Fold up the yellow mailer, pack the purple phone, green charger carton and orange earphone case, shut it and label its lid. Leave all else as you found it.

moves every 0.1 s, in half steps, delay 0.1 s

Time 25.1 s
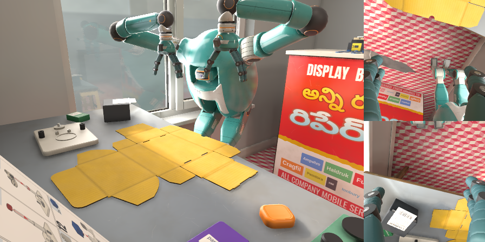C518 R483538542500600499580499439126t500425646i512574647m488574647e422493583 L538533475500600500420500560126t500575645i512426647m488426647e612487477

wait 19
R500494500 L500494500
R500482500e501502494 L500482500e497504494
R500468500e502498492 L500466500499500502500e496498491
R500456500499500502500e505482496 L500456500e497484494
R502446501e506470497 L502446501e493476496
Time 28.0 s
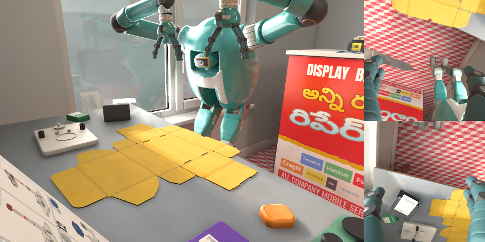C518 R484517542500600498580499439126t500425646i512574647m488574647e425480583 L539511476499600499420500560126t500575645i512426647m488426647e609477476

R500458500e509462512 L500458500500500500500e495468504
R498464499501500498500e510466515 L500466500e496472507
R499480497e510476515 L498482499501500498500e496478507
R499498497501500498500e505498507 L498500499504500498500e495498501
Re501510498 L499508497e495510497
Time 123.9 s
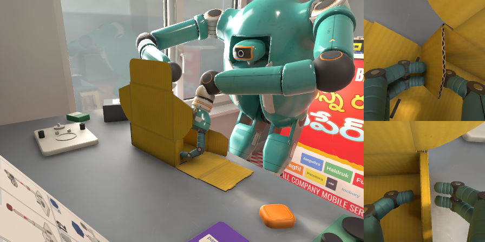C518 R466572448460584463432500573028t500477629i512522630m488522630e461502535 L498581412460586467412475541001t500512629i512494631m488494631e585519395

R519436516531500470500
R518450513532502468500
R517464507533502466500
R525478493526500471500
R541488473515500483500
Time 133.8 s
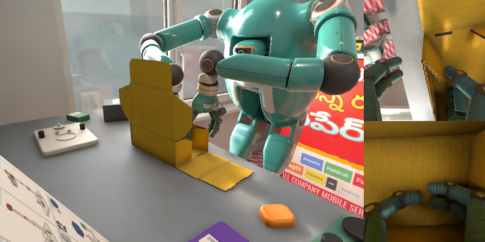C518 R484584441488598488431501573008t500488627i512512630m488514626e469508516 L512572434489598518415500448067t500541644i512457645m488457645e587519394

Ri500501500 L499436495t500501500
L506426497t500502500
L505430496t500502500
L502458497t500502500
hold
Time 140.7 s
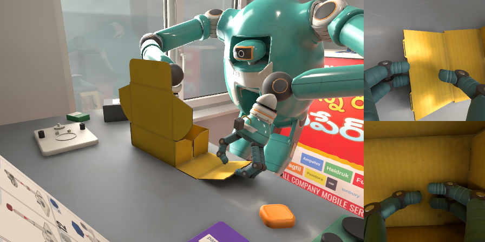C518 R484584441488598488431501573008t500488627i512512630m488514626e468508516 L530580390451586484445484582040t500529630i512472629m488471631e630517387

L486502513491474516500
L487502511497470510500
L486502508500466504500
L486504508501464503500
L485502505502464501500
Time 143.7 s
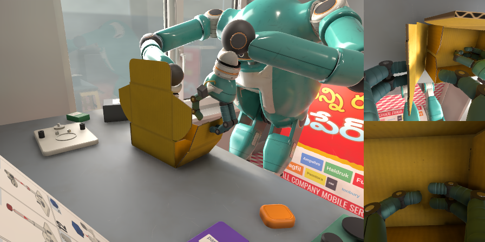C518 R484584441488598488431501573009t500488627i512513630m488514626e469508516 L513553408478595523435468569040t500529629i512472630m488472631e598518389

L456484544492500493500
L463490536494500494500
L500506496500500500500
L541520450508498507500
Ri500501500 L558528425509494508500
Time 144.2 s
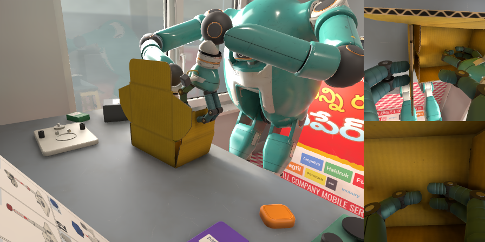C518 R484584441488598488431501573008t500488627i512512630m488514626e469508516 L511553410479595521434470569040t500529629i512472630m488472630e594517390

L556526419508492507500
L554524423504494509500
L557524422498498515500e586512492
L559520423496502519500
L560520424496506523500
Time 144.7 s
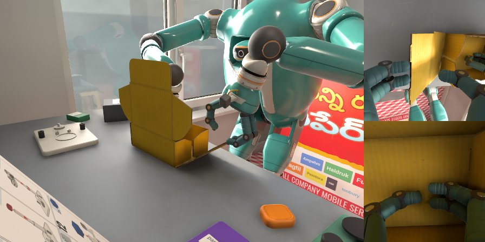C518 R484584441488598488431501573009t500488627i512513630m488514626e468508516 L527559388467592522436461567040t500529629i512472630m488472630e618519387

Ri500499500 L562518425495508525500
L559518430494508522500
L535512456496504514500
hold
hold
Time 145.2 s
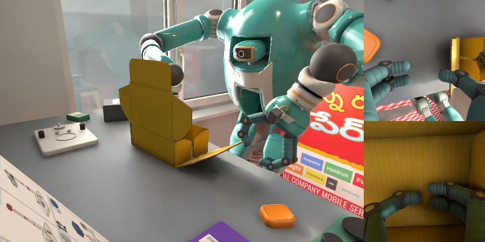C518 R484584441488598487431501573008t500488627i512512630m488514626e468508516 L538561375454586521447454571040t500529629i512472630m488472630e634519389

Ri500501500 L497502501
hold
hold
L498534499501488498500t500504500i500496500m500496500
L500564500501476498500
L499576502500482500500i500497500
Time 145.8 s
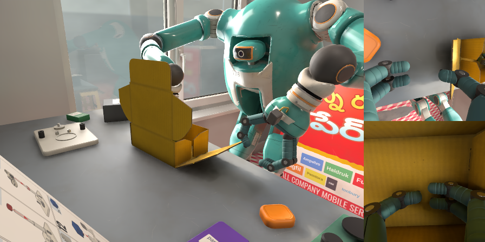C518 R484584441488598487431501573009t500488627i512513630m488514626e468508516 L538566375454587519442454567043t500531629i512470630m488470630e636522390

Ri500499500 L496566502
L487532511497500501500
L475488520496500502500
L471464522494502503500e488498497
L474458522492504502500
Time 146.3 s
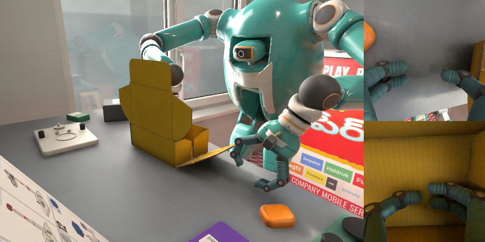C518 R484584441488598487431501573008t500488627i512512630m488514626e469508516 L535574378451586514439455565047t500533629i512468630m488468630e634526392

L474458522494506503500
Ri500501500 L471462522493506505500
L467464525493506505500
L465468528494506503500
L464472530494504503500
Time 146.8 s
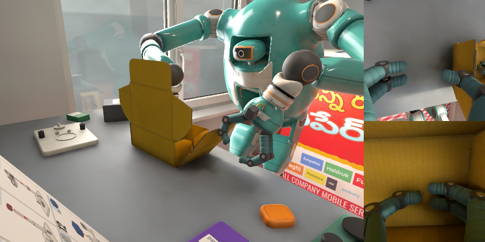C518 R484584441488598488431501573009t500488627i512513630m488514626e469508516 L527562385448585511445458572047t500533629i512468630m488468630e629524390

L463476532494504506500t500501500
Ri500499500 L462480533494506506500
Rt500499502 L459482534493506505500
L459486534494504503500
L460490537495502504500
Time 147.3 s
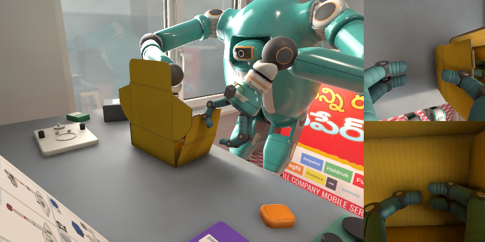C518 R484584441488598487431501573008t500488627i512512630m488514626e469508516 L517556394445583507450460577048t500533629i512468630m488468630e620524390

L459494539494500506500
Ri500501500 L459498539493500505500
Rt500498502 L458506536490498501500
L457512538487494499500
L460520537480490498500e446522522
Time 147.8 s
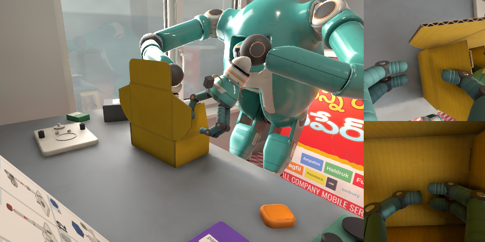C518 R484584441488598487431501573009t500488627i512513630m488515626e469508516 L506555405443582501451465580048t500533629i512468630m488468630e609527392

L464528534477488496500
L471540530475486492500
Ri500499500 L478546522471484490500
L491552511472482488500
L500548500474482489500e466508519
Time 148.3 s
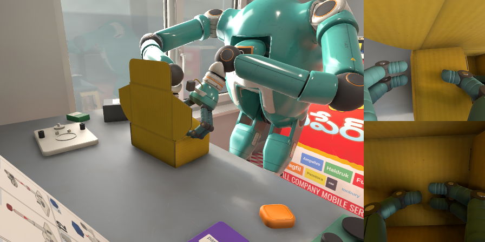C518 R484584441488598487431501573009t500488627i512513630m488514626e469508516 L499564412449582474439487578047t500533629i512468630m488468630e594533399

L503532495483488493500t500501501e479500509
L500512496
Ri500501500 L499506497498498499500t500501501
Lt500501502
hold
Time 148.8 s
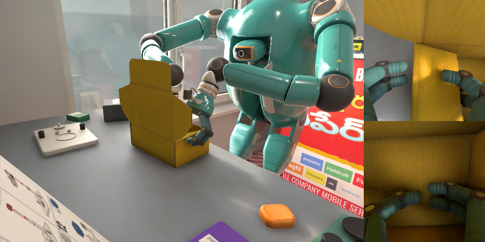C518 R484584441488598487431501573008t500488627i512513630m488514626e469508516 L500569412454580462433497574048t500533629i512468630m488468630e592533401

L499506497t500496501i500504500m500504500
L498514499499500497500t500495500i500505500m500505500
Ri500499500 L498522499498498496500i500505500e491494499
L497526501496496495500t500498499i500505500m500505500e487490499
L500526500497496494500i500505500m500505500e487492499
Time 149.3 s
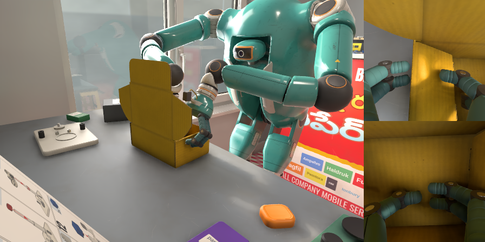C518 R484584441488598487431501573009t500488627i512513630m488514626e469508516 L499572412456580460432499573040t500529629i512473630m488472630e590532401

L501522498i500505500m500505500e492492498
L502518497499498497500t500497500i500502500m500501500e497490494
L501514494t500490497i500506497m500505497e497488494
Ri500501500 L501512494499500497500t500484494i500510495m500510495e500490493
L504506493t500485494i500511495m500511495e504492493
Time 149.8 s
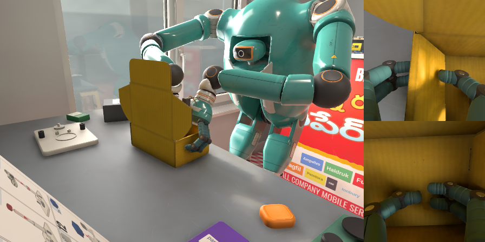C518 R484584441488598487431501573008t500488627i512512630m488514626e469508516 L500576412459581457431502572030t500525628i512478629m488478629e589529399

L503502495502502501500t500489496i500511496m500510497
L503498495t500492498i500510497m500509498
L506498494
Ri500499500 L504498493502500501500t500492497
L502496492t500491495i500509496m500508496
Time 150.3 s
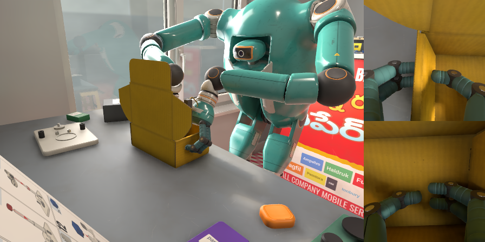C518 R484584441488598487431501573009t500488627i512513630m488514626e469508516 L501576411458581459431501573017t500518627i512484629m488484629e591529398

L503496490500502500500t500486493i500513495m500512495
L503494490t500485493
L502496492500500500500t500484492m500511495
hold
Ri500501500 L501494491
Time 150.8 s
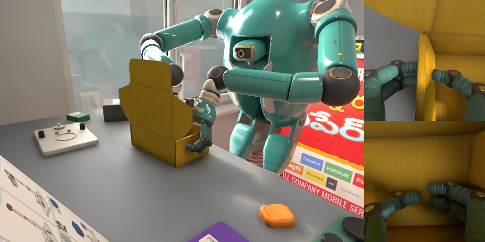C518 R484584440488598488431501573008t500488627i512512630m488514626e469508516 L502575410456581461432499574014t500518629i512486630m488486629e592528397

L500492493t500483491i500513493m500512494
L500490493
L499490495i500513493m500512494
L498490496t500485491i500513493m500512494
Rt500499502i500499500m500500504 Lt500487492i500512494m500511495
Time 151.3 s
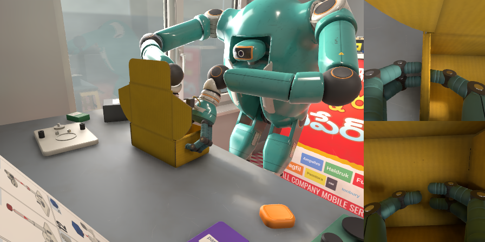C518 R484584440488598487431501573009t500488627i512513630m488514626e469508516 L502575410457581460432500573004t500512628i512490629m488490629e592528397

Li500513493m500512494
Lt500486491
Lt500485490i500514492m500513493
L498500499
L498506499
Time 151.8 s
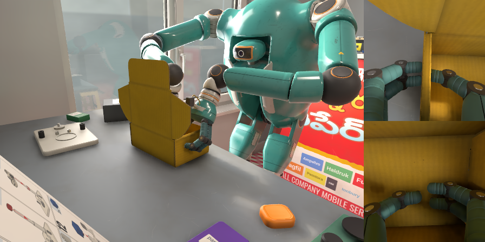C518 R484584440488598487431501573008t500488627i512512630m488514626e468508517 L502574409457581460432500573004t500512629i512491630m488491630e592528397

Ri500501500m500501504 L498510499
L500510500t500488492i500511493m500510494
Rt500498502 L500512500t500489493m500510495
L500516500i500510494m500509495
L500516500t500488492i500511493m500510494
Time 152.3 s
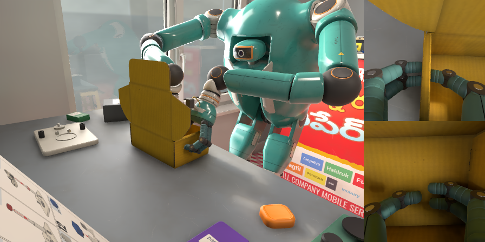C518 R484584440488598487431501573009t500488627i512513630m488514626e469508516 L502575409456580460432500573004t500512628i512491630m488491630e592528397

Lt500486491i500513492m500512493
Lt500485491i500514492m500513493
hold
Lt500489493i500511494m500510495
Lt500496498i500504498m500504498
L499516502t500501500i500499500m500499500
Lt500502500i500498500m500498500
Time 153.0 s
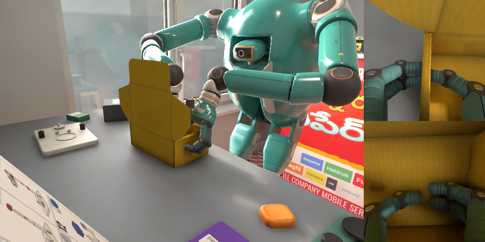C518 R484584440488598487431501573009t500488627i512513630m488514626e469508516 L502576409456580460432500573005t500512628i512490630m488490630e592528397

Lt500503500i500497500m500497500
Lt500504500i500496500m500496500
Lt500511501i500489500m500489500
L500502500t500508501
Lm500494501
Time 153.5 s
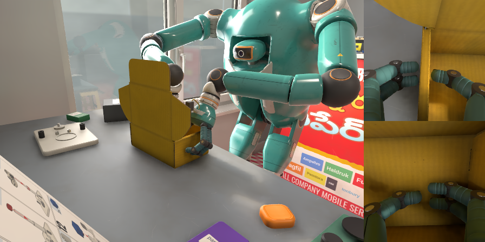C518 R484584440488598487431501573009t500488627i512513630m488514626e469508516 L502577410457581460432500573024t500522629i512480630m488480630e592529398

Li500498500
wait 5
L497502501
L499496502501500498500
L505468507513500486500
L514440513524500475500
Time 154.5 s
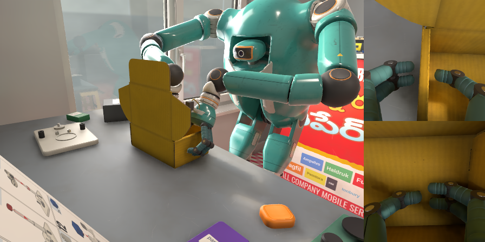C518 R484584440488598487431501573009t500488627i512513630m488514626e469508516 L502576410459582461432500573028t500523629i512478630m488478631e591527397

L515432518529500470500
L515442518531500467500
L509458517532500465500
L502472520531500467500
L484486535521500475500e450472515
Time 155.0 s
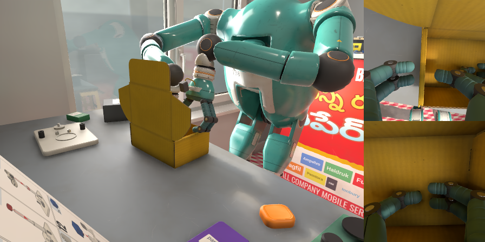C518 R484584440488598487431501573009t500488627i512513630m488514626e469508516 L506561416485598486432500573028t500523629i512478630m488478631e581517396

L469494545510500487500e447474520
L476500533503500495500e468486516
L491502511
hold
hold
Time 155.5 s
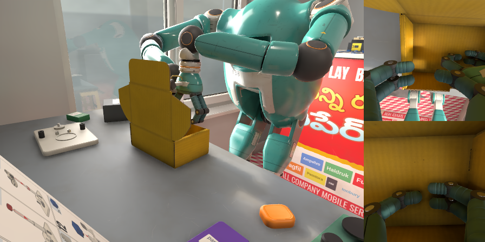C518 R484584440488598487431501573009t500488627i512513630m488514626e469508516 L503559423494600494432501573028t500523629i512478630m488478631e574513399

L497512494
L496522491500502500500
L499528495
L499528497
L498528499
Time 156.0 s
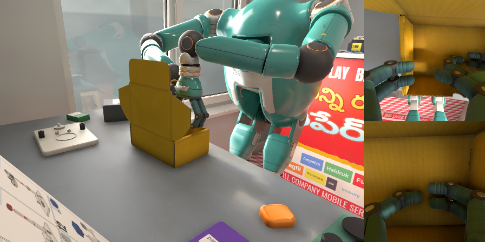C518 R484584440488598487431501573009t500488627i512513630m488514626e469508516 L502564422494600494433501574028t500523629i512478630m488478631e575515399

L498528499
L500528500
L500532500
L499530502m500498503
L499528502m500497504
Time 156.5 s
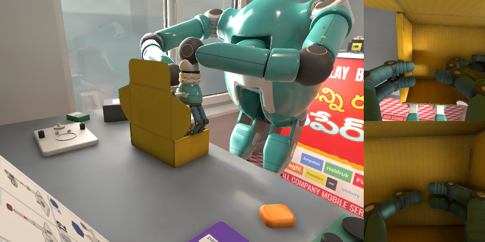C518 R484584440487598487431501573009t500488627i512513630m488514626e469508516 L502567422494600493432500574027t500523629i512479629m488480627e575516400

Li500499502m500497505
hold
L499528502502502501500m500496506
hold
R502520504 L500526500i500499502m500496507
R502508504 L500516500m500495507
R502490504 L503502499m500495508
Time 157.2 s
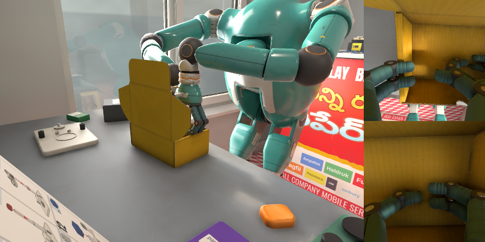C518 R484584441488598487431501572009t500487627i512513630m488513627e469508516 L502567422494600493432501574027t500523629i512478631m488479629e575516400

R504452500 L509478492
R504412493t500498501i500502501 L519452483t500500501
R501394494 L534434469502502501500i500501499m500499500
R501398498m500500501 L551436451504504498500m500502496e547452455
R491404511 L555450433t500500499m500503495e558452453
